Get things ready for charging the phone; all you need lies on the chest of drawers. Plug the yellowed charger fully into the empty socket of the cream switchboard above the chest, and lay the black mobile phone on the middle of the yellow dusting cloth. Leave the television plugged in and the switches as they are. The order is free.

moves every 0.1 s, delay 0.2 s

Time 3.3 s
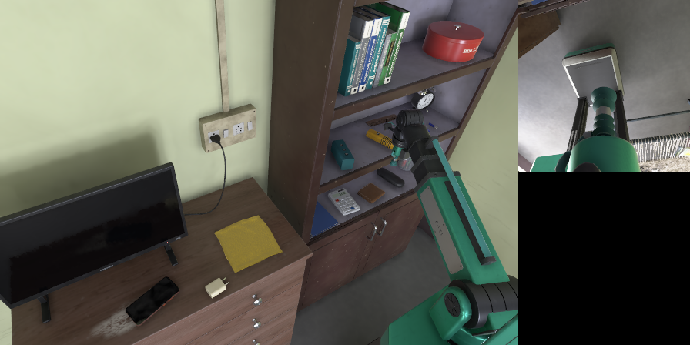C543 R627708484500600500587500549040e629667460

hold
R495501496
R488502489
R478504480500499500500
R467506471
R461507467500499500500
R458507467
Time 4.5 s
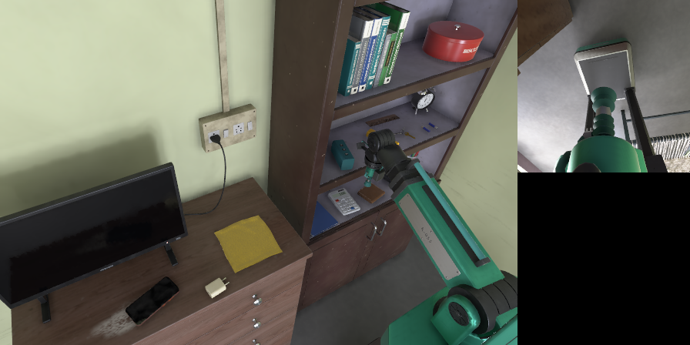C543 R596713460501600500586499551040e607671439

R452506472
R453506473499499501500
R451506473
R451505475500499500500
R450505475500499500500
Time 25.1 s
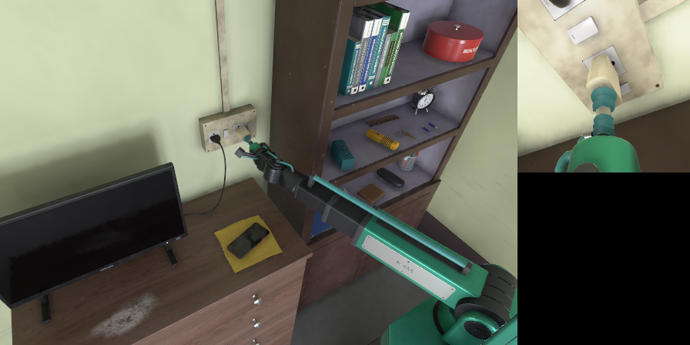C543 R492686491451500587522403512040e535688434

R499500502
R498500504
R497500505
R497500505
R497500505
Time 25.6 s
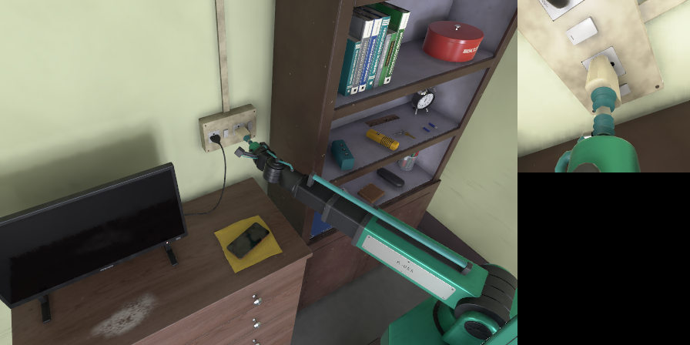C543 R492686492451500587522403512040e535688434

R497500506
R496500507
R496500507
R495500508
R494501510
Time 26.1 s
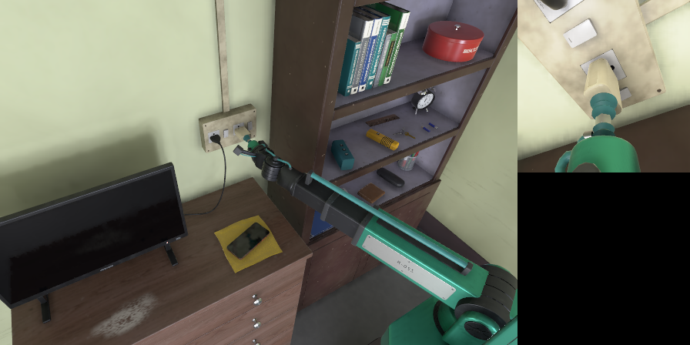C543 R491686494451500587522403512040e534688436

R493502512
R493502514
R492502515
R490502517
R490502519
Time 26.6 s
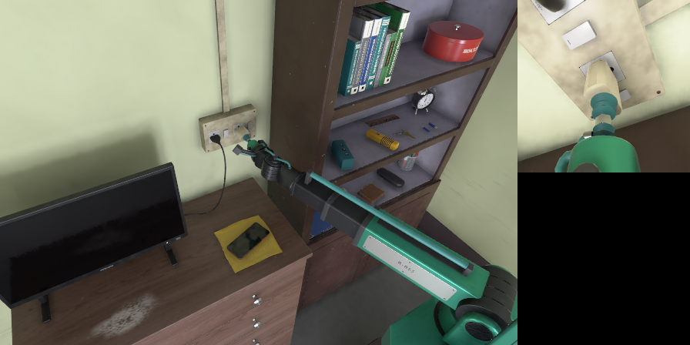C543 R490686494451500587522403512040e533688437

R498502502
hold
hold
R498499504
hold
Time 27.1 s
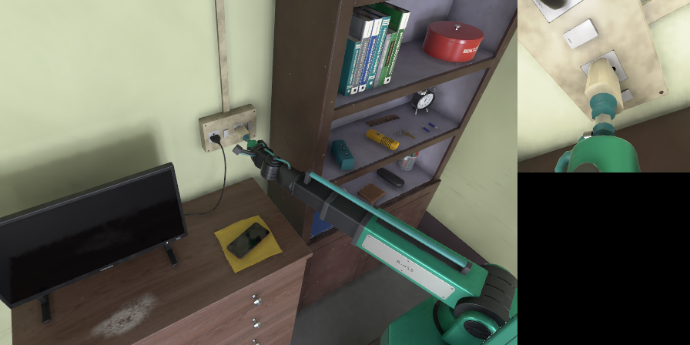C543 R490686495451500587522403512040e533688437

hold
R502500497
R507500489
R513500478
R517500469
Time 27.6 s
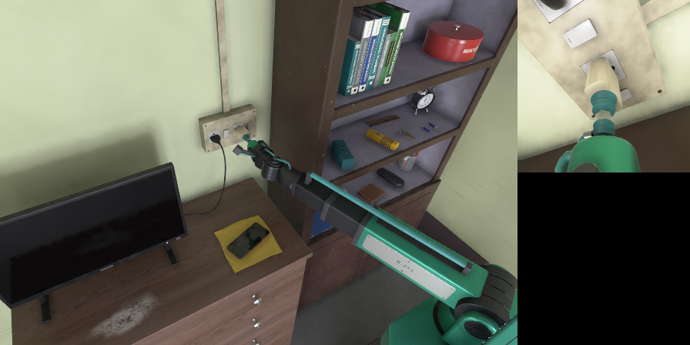C543 R491686494451500587522403512040e533688437

R520500465
R519500467
R514499475
R509500483
R505500491
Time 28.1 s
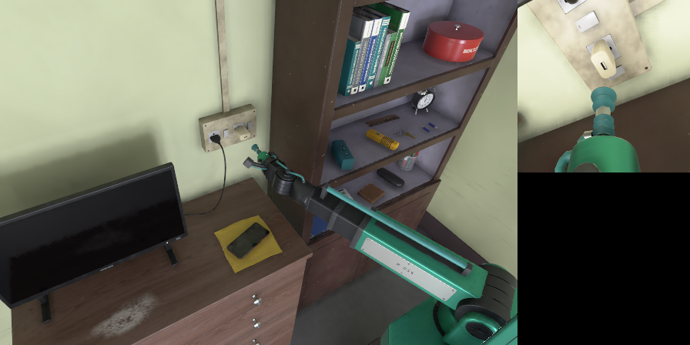C543 R500686478451500587522403512040e543688422

hold
hold
hold
hold
hold
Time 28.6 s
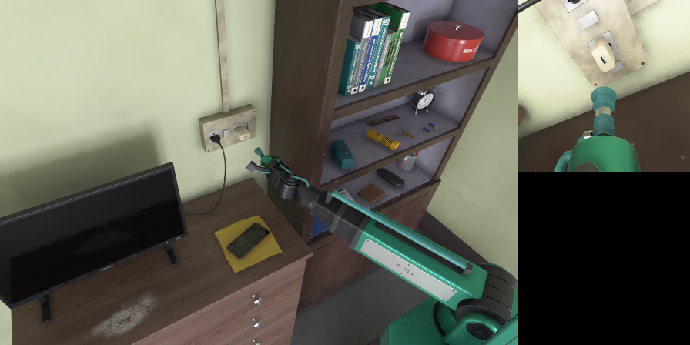C543 R502686474451500587522403512040e546688418

hold
hold
hold
hold
hold
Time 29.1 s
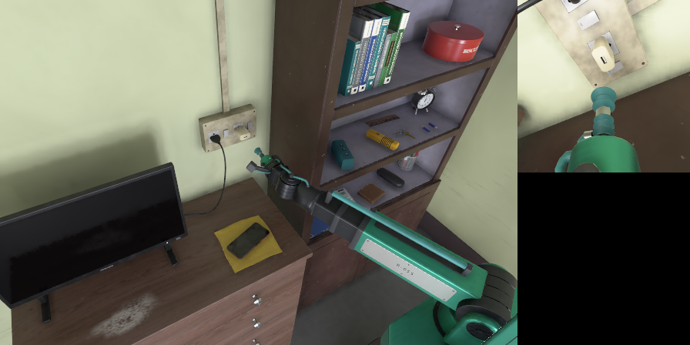C543 R502686474451500587522403512040e546688418

done
